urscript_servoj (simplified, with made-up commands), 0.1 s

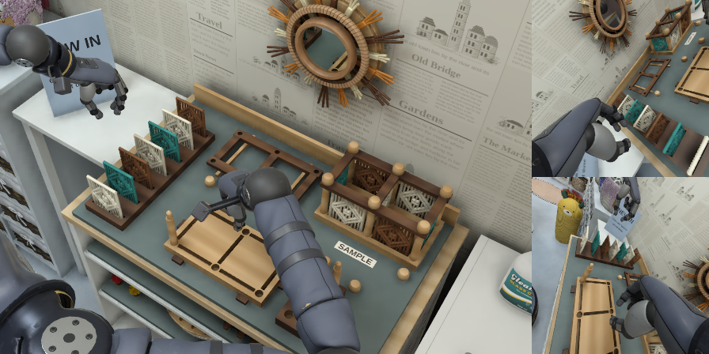R joints 78 52 -79 116 86 -57 -3, 472 -98 976, 0 2 -100, 40 91 2, 10, tips 15 29 125, 16 64 126, 6 43 73, -10 41 62, -21 39 59. L joints 89 75 -84 129 68 -66 44, 468 256 1018, 0 0 -100, -96 26 0, 20, tips 15 -30 124, 24 -64 125, 6 -65 125, -10 -40 66, -21 -39 60. Torso joints 688. Base. Camera -23 -618 1931, 48 43 -76, 68 -74 1
right: servoj([1.3533, 0.8990, -1.3713, 2.0210, 1.5071, -0.9892, -0.0602])
right: rq_move(229)
right: set_thumb([0.015, 0.029, 0.125])
right: set_index([0.016, 0.064, 0.126])
right: set_middle([0.006, 0.043, 0.073])
right: set_ring([-0.010, 0.041, 0.062])
right: set_little([-0.021, 0.039, 0.059])
left: servoj([1.5507, 1.3090, -1.4620, 2.2554, 1.1945, -1.1471, 0.7595])
left: rq_move(203)
left: set_thumb([0.015, -0.030, 0.124])
left: set_index([0.024, -0.064, 0.125])
left: set_middle([0.006, -0.065, 0.125])
left: set_ring([-0.010, -0.040, 0.066])
left: set_little([-0.021, -0.039, 0.060])
set_torso([0.688])
set_base([0.000, 0.000, 0.0000])

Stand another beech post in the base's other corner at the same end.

right: servoj([1.3454, 0.9882, -1.3440, 1.9334, 1.6343, -1.0086, -0.2691])
right: set_index([0.015, 0.064, 0.126])
right: set_ring([-0.010, 0.041, 0.064])
left: servoj([1.5513, 1.3080, -1.4619, 2.2561, 1.1941, -1.1491, 0.7607])
left: set_index([0.024, -0.064, 0.126])
set_base([0.000, 0.000, 0.0002])
